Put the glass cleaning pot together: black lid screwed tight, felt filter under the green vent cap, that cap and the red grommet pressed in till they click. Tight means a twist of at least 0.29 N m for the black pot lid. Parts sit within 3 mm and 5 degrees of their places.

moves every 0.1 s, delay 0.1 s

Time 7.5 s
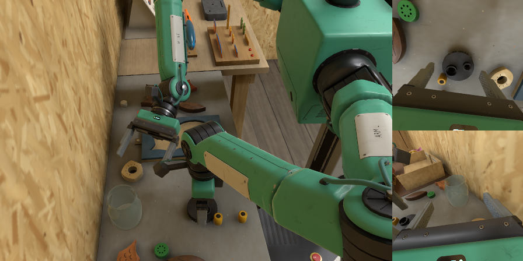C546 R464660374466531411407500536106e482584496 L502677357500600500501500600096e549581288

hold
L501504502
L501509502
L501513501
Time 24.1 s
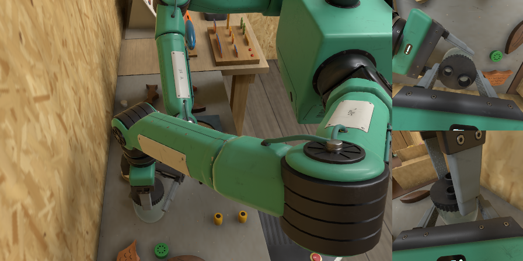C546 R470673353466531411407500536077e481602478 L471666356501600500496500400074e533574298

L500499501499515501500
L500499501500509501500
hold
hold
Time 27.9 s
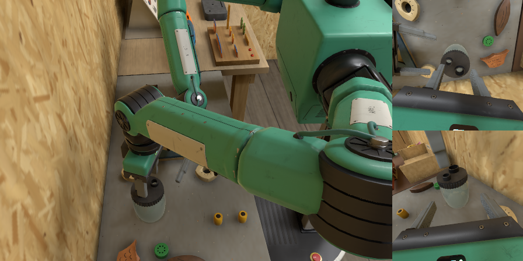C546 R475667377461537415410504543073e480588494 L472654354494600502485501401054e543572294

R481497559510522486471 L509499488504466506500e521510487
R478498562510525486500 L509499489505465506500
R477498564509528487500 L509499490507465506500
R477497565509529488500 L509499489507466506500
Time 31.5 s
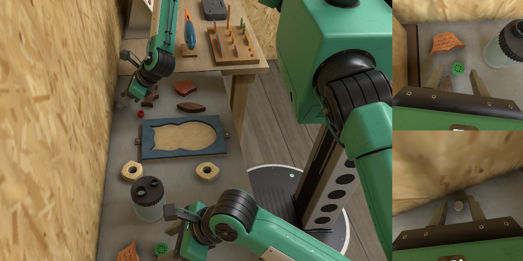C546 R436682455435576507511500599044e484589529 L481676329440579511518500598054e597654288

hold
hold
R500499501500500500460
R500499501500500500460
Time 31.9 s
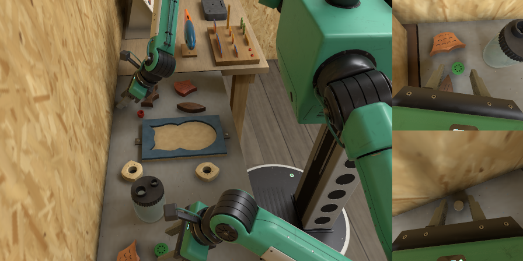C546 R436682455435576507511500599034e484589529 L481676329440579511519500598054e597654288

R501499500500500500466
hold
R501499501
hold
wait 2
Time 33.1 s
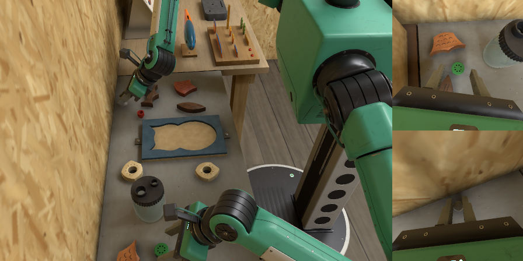C546 R437678455435576507511500599020e485585529 L481676329440579511519500598054e597654288

R516472471501489496500
R518477457501483495500
R520481448501478495500e499486477 L501499500
R521482444501476495500
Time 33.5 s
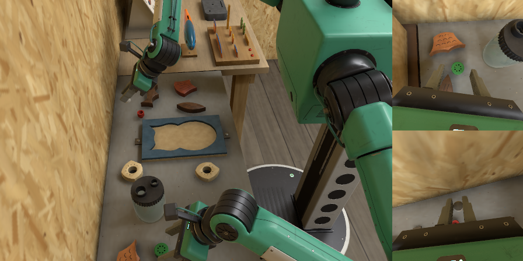C546 R444666440439579496491498600020e486578523 L481676329440579511518500598054e597654288

R522483442500476496500
R522484442500476497500
R521483442499475498500
R522482442498475499500e499497474
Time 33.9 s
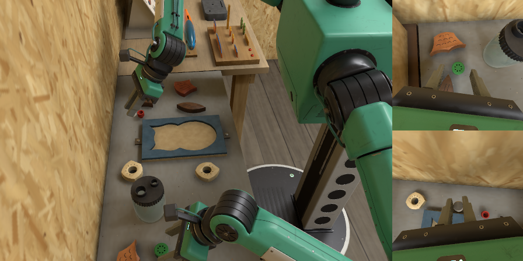C546 R453659415449582476456499590020e485575512 L481676329440579511518500598054e597654288

R522482443498475500500e499498473
R522482443498475501500e499501472
R522483443497475502500e498505472
R523484443496476502500e498508471
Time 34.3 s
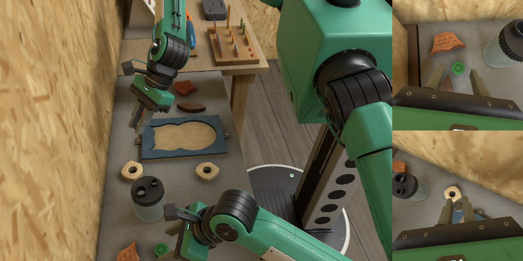C546 R462652390461581457426500567020e484575499 L481676329440579511518500598054e597654288

R521486446495478503500e498511471
R518490450495480503500e498514471
R512497457496485503500
R505503465498491502500
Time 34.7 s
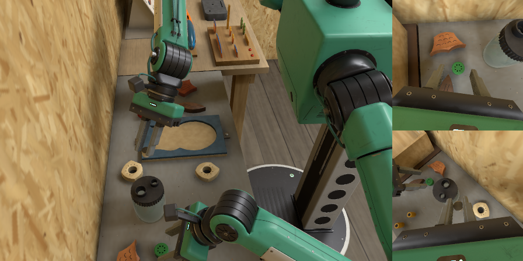C546 R470647367474577442409500541020e484579487 L481676329440579511518500598054e597654288

R500506477499495501500
R498505487
R498503496
hold
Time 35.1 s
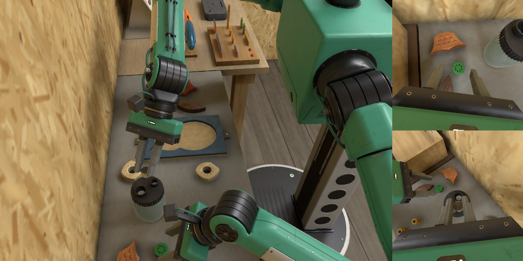C546 R470650357477576439406500535020e484584481 L481676329440579511519500598054e597654288

hold
hold
R499501498
R498503493
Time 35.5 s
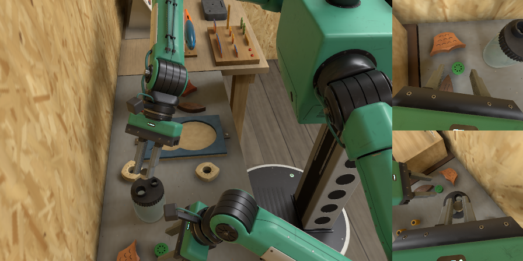C546 R469650357477576439407500535020e484584480 L481676329440579511519500598054e597654288

R496505489
R495506487
R497508490
R499508496
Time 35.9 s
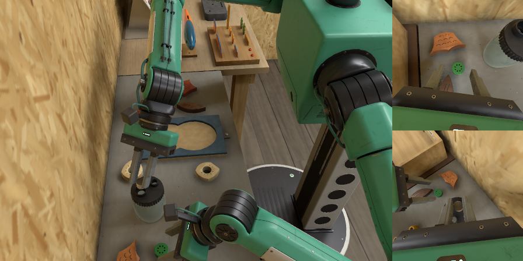C546 R467653352477576439407500536020e484588475 L481676329440579511518500598054e597654288

R500508500e501503494
R501507501e501502495
R502505501e500504497
R501504501
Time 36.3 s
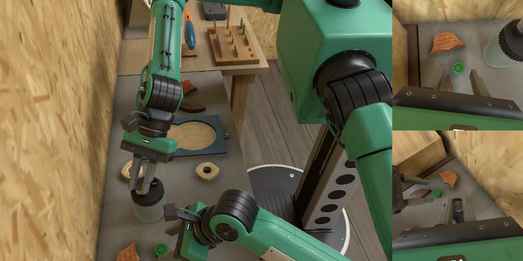C546 R467657351477576439407500536020e484589474 L481676329440579511519500598054e597654288

hold
hold
hold
R501500501500500500515
R501500501500500500512
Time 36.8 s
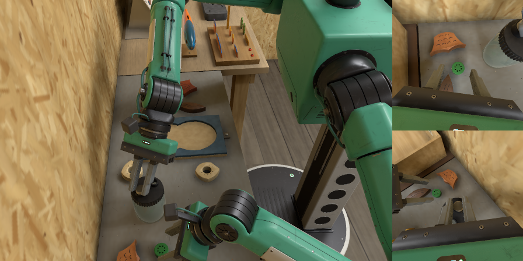C546 R467657351477576439407500536022e484589474 L481676329440579511519500598054e597654288

hold
hold
hold
hold
R503500502
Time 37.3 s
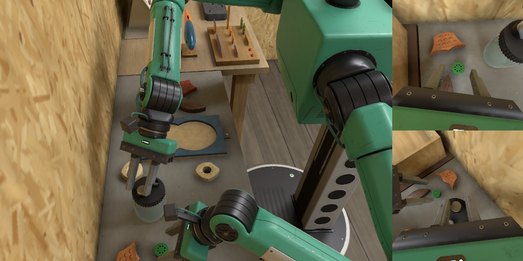C546 R467657351477576439407500536031e484589474 L481676329440579511519500598054e597654288

R504496505 L498502502
R505490509 L495506503
R506481517500501500500 L491510504
R506477526500502500512 L490513504
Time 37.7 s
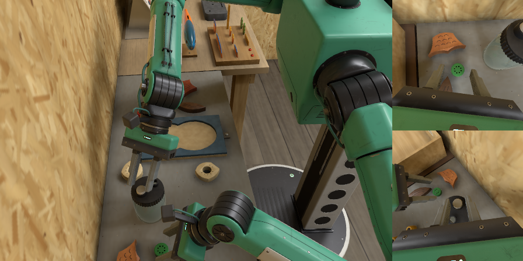C546 R468653355476576439407500536032e484586478 L479679330440579511519500598054e595654287

R504481538500505500500 L493510504
R501489548501507499500e500480536 L497506502
R499496555501509499500
R498502558501511499500 L501500501500500500460
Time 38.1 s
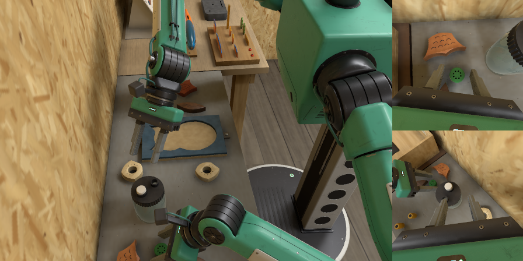C546 R468648374471576442411500545044e484577494 L477682331440579511519500598054e593654287

R497510561501512499500 L501499501500500500460
R497513562501512499500 L501499501500500500460
R497515563501512499500 L501499501500500500468
R497516563501512500500
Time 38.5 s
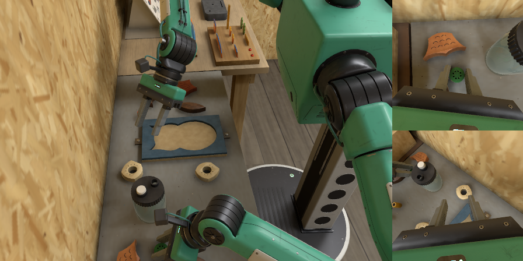C546 R467653400462577449420500560044e485577515 L477683331440579511519500598031e593654287

R497517563501512500500
R497516563500513500500
R497516563500513500500
R497516561500512500500e514511546
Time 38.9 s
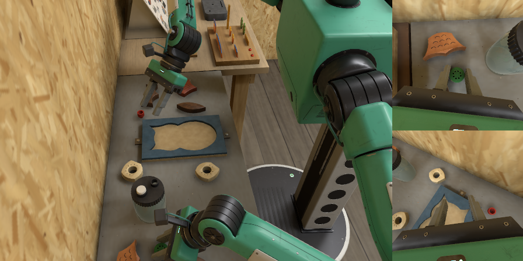C546 R465659427453577457433500574044e488582536 L477682331440579511519500598031e593654287

R496518555500511500500e514513541
R493520546500509501500e511517532
R488524526500506501500
R484526508500504500500
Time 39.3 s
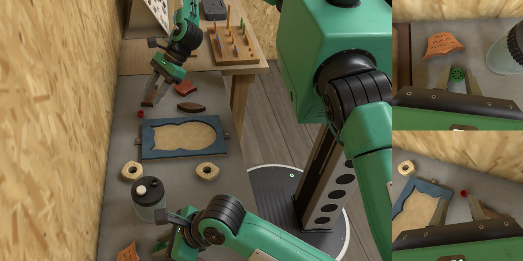C546 R463667445447576463442500582044e493586549 L477682331440579511519500598031e593654287

R486522497
R490514495
R496506497
hold
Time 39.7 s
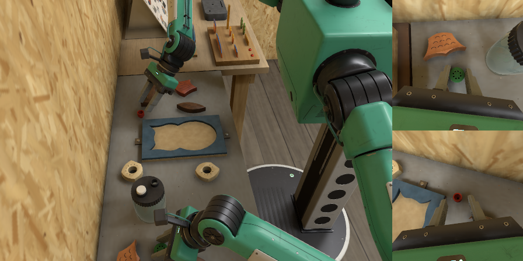C546 R457676443447577464444500583044e490594547 L477683331440579511519500598031e593654287

R501499501
hold
L501497501
L502491500
L504481500
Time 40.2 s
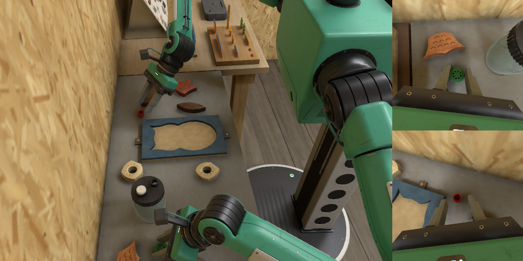C546 R457676443447577464444500583044e490594547 L477681331440579511519500598031e593654287

L506466502
L507452504500502500500
L505444508500504500500e486471487
L502442514500506500500e480461484
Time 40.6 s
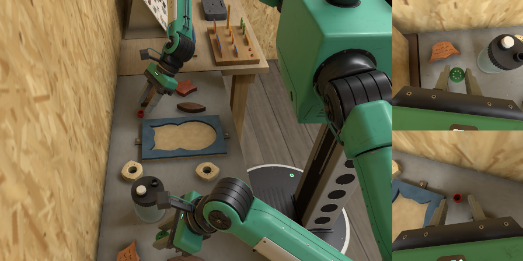C546 R457676443447577464444500583044e490594547 L479663332440579513521500598031e590646284

L499451527500507500500e475447483
L496464538500507500500e475424483
L494480536500505501500
L492493528500503501500e484396499
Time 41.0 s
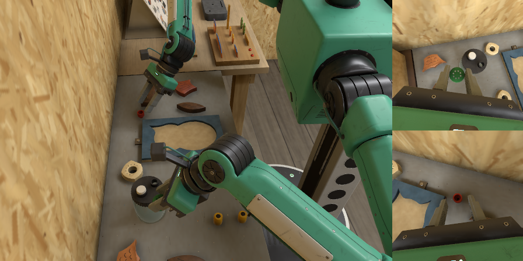C546 R457676443447577464444500583044e490594547 L477648345442579518530501595031e580615277

L490500523500503501500e480409508
L489504518
L489506511501501500500
L493505505
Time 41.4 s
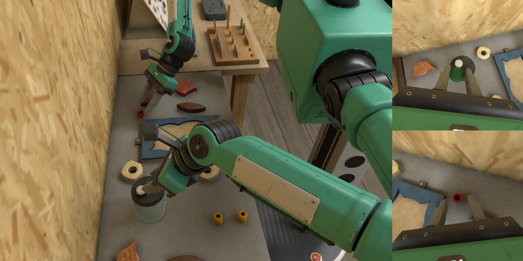C546 R457676443447577464444500583044e490594547 L472649352442579519532501595031e572587281

hold
L501499501
hold
hold
